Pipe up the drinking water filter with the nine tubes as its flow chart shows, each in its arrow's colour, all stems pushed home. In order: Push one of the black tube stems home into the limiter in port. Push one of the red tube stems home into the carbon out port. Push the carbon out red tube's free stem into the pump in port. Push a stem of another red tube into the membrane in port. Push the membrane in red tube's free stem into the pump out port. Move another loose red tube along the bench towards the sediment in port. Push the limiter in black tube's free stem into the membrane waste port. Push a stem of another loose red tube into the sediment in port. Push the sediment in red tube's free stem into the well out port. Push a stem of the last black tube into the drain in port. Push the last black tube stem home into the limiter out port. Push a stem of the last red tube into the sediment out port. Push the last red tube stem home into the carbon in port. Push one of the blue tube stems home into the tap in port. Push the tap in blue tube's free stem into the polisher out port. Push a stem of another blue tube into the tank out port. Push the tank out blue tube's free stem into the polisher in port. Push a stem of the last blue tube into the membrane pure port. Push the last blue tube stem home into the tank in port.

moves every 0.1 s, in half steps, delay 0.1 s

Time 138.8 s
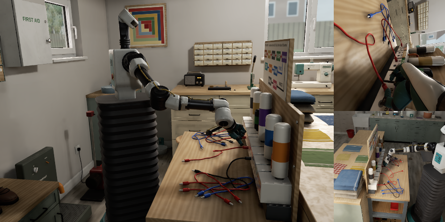C512 R590613588558581492513500599013t517527606i518567608m506543574r490541564l479539558e488550586

R419500518500486540500r500499501l500500501
R400512522498482551500
R389522526498482558500
R383528526494480563500
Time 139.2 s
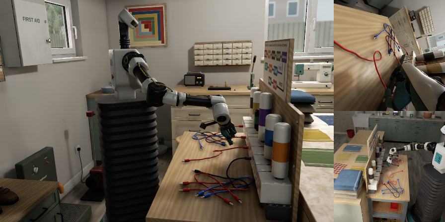C512 R574615591537593496503503600013t517527606i518566608m506543574r490540566l479539560e484544581

R380534527492480564500
R386534526491482563500
R390536524489482562500
R404530523487484555500
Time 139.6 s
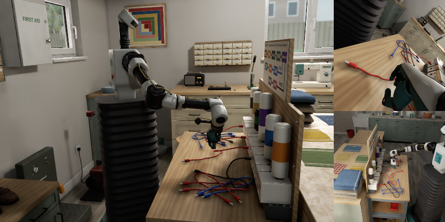C512 R551622595497600493489506599013t517527606i518566608m506543574r490540566l479539560e483548582

R412528523488486548500
R432522518489490538500
R446518514491492529500
R465510510494494519500
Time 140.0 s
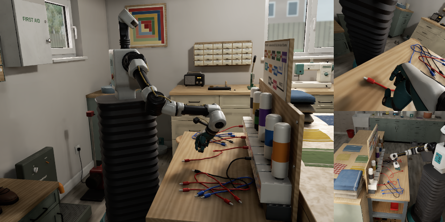C512 R534627598470594485478509597013t517527606i518566608m506543574r490540566l479539560e482557588

hold
R495498503
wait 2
R487512497506502502500t500502499i500498499
R475528489512504505500t500505498i500496498m500500498r500501498l500500498
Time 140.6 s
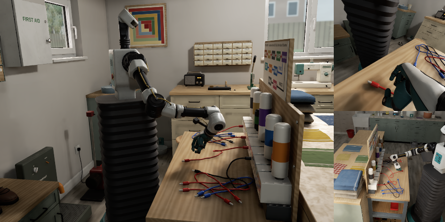C512 R531628599465592483475509597013t517527606i518566608m506543574r490540566l479539560e482560591

R469542487515504505500t500501500i500499500m499500500r500500501l501500500
R472546489513504503500i500501501m500500501r500500501
R481540494509502502500m500500501l500500501
R488532498
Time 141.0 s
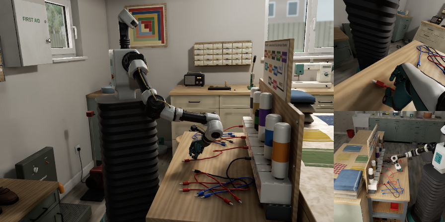C512 R526636597462592491478500597010t517529606i518565607m506543574r490540566l479539559e481562593

R496518502
hold
R497500503500500500500
hold
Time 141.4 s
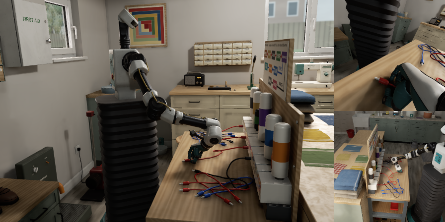C512 R525640596461592493478498598011t518529606i518565608m506543574r490540566l478539560e483565596

hold
Rt500504501i500495500
hold
Ri501495500
Rt499503500i500495500
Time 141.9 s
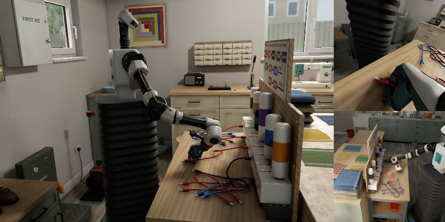C512 R525640596461592493478498597007t518531606i518562608m506543574r490540566l478539560e483565596

Ri500495500
Rt499498500i500495500
Ri500495500
Rt499497501i500495500
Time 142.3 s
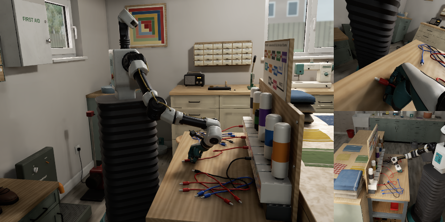C512 R525640596461592493478498597002t518533606i518557608m506543574r490540566l478539560e483565596

Ri500496500
Rt501510497i502492495m500500499r500500499l501500499
Rt502520490i504484487m500500497r500500497l501500497
Rt503527483i505478480m500500497
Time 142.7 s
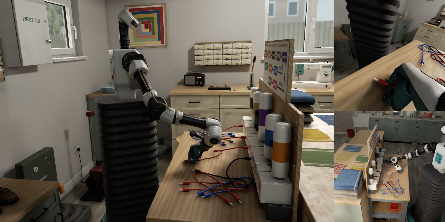C512 R525640596461592493478498597000t518533605i519552607m506543574r490540566l479539559e483565596

Rt503525484i505478481m500500497r500500497l501500497
Rm500500497r500500497l501500497
Ri505477481m500500497r500500497
R500498503t504525483m500500497r500500497l500500498
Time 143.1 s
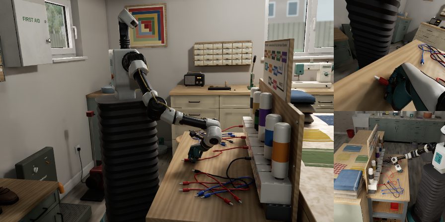C512 R525640596461592493478498598000t518537605i519552607m506543570r490540562l479539556e483565596

Ri506476480m500500497r500500497l500500498
Rm500500497l500501498
Rm500500497r500501498
Rt504525482m500501498l500501499
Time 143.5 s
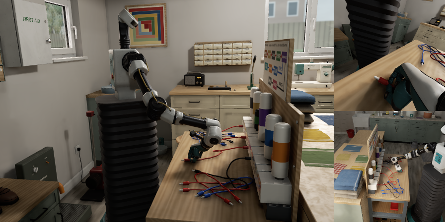C512 R525640596461592493478498598000t518537605i519552607m506543566r491540558l479539553e483565596

R500488503m500501498l500501499
R502470504m500501499r499501499
R503440503494504500500t504524483i506476481m500501499l500501499
R504410501488510505500t503520487i505479485m500501498r500501498l500501499
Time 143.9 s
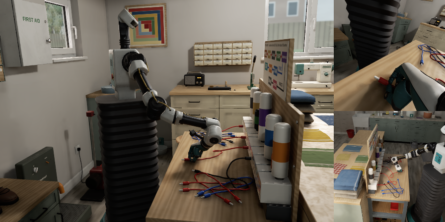C512 R525639596461592493478498598000t518537605i519552607m506544563r490541557l479541552e482564594

R504394501477520509500t502517490i504482488r500501498l500501498
R506394502466532513500t501514492i503485490
R508410506459542515500t502517489i504482487r499502499l500501500
R513432509456548515500t503520487i505480484m500500501l500500501
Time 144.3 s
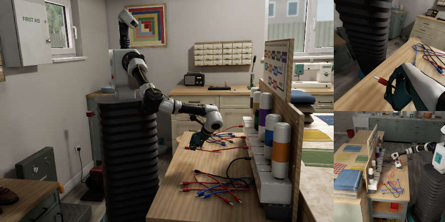C512 R526621596456589485489511599000t518537606i519552608m506545561r490542555l478542550e479550582

R515458510457550513500t503523485i505478482r500501500
R518476510457552511500t502519488i504481486
R518486510458554509500t501515492i503485490m500500499l500500499
R521492513461554506500t501513493i503486491
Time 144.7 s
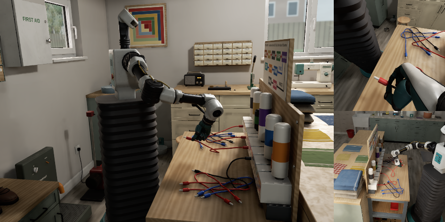C512 R528611597442579477517539591000t518537606i519552608m506545562r490543555l478542551e479539577

R522496514463556503500m500500501l501500500
R525498516464556499500m500500501
R527496515464558496500
R528496516465558494500
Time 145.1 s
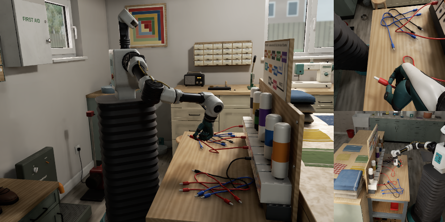C512 R532611599433572482545559567000t518537606i519552608m506545562r490543555l478542550e479540578

R524496515473548495500
hold
R503496505496508499500
R500496500l500500501
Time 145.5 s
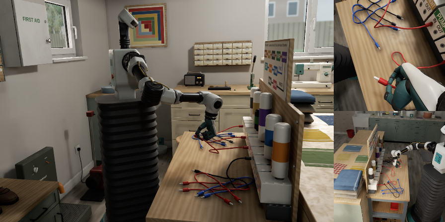C512 R536611602430571490563567539000t518537606i519552608m506545562r490543555l478542550e479542578

Rr500500501
R502498501497504500500
R512496508486522498500
R524496515476542498500
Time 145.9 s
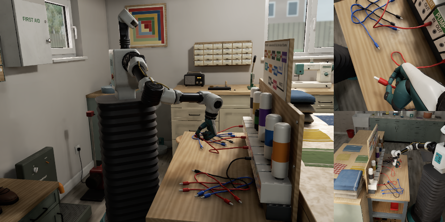C512 R537610602430571490563567538000t518537606i519552608m506545562r490543556l478542551e479542579

R533496520471556497500
R540498521473560495500
R541498519472562492500
R544498519475562489500t502515491i504485489
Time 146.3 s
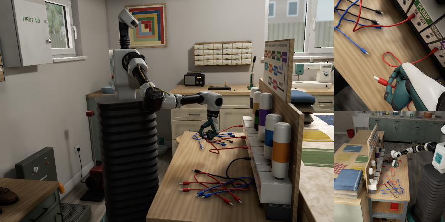C512 R542610605430572501572570505000t518537606i519552608m506545562r490543556l478542551e480552584

R544496519478562486500t502515492r500500499
R544496519477560483500t501514492i503486490
R544496519477560481500
R544498519477558478500t502515491i504485489
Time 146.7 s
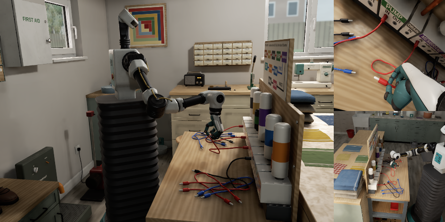C512 R551611609440578517571562465000t518537606i519552608m506545562r490543556l478542551e483562593

R547498519477558478500
R547500519477558478500
R547502519478558476500t502518489i504483487
R545506518480558475500t503520487i505480484
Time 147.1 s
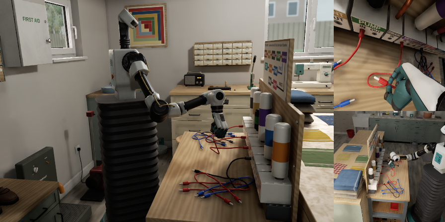C512 R561611612460588524558545432000t518537606i519552608m506545562r490543556l478542551e486571605

R547508516482558472500t502518489i504483487
R547510516483556467500t503520488i505481485
R547514516486554461500t502517490i504484488l500500499
R545518518487552460500t501514493i503486491
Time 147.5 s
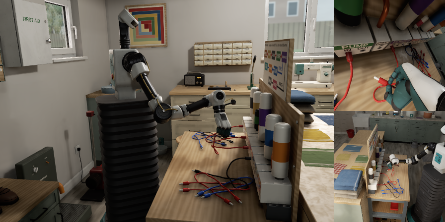C512 R571613615486596524534527410000t518537606i519552608m506545562r490543556l478542551e490578619

R543522518490550460500t502516490i504484488
R540522518488546461500t501514493i503486491
R534522516490540462500t502515491i504485489l501500501
R528518513492534469500t501514492i503486490
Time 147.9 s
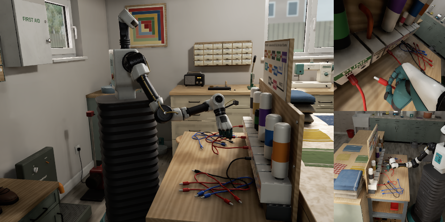C512 R581618618518597516507515401000t518537606i519552608m506545562r490543555l478542550e490581631

R522514508494526476500
R516510506496518480500
R507506504498510487500
hold
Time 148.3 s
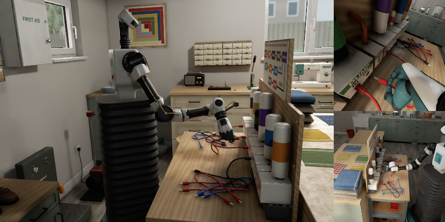C512 R587621620537593507491511401000t518537606i519552608m506545562r490543555l478542551e491583638

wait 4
R497496500
hold
hold
hold
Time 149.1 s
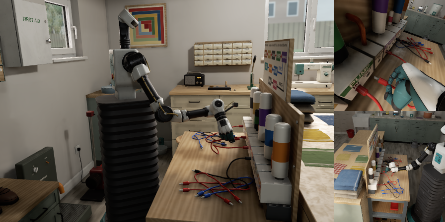C512 R587621620539592506489511401000t518537606i519552608m506545562r490543555l478542551e491583638

R504496501499506510500
R510494501502510520500
R520492501503512524500
R521494500504510520500
R520494498502506513500
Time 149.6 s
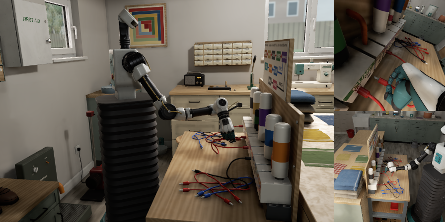C512 R589621619530595505483510402000t518537606i519552608m506545562r490543555l478542551e498579641

R514496499
R511496499
R508496499
R508496499500502497500
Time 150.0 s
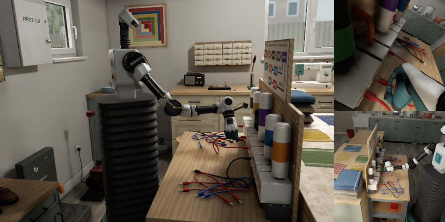C512 R592621619525597505480510403000t518537606i519552608m506545562r490543555l478542551e504575643

R508496499498502496500
R510494501498502490500t502515491i503485489
R513494500496500486500t502518490i504483487
R514494499497500485500t503520487i505480484
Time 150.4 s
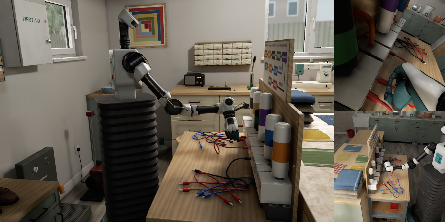C512 R594621619527596504479510403000t518537606i519552608m506545562r490543555l478542551e505574644

R517492499496500486500t503523485i505478482
R521490500t504525482i506477479
R524490499t504527480i506475477
R525488498
